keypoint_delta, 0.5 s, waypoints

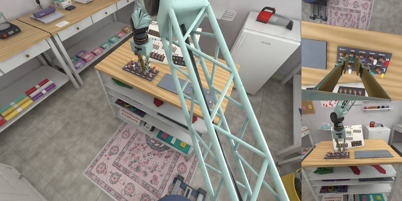R -45 704 830, 5 99 9, -86 0 51, 26. Camera 778, 0 80 60, 100 0 0

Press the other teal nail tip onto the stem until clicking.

R504484508
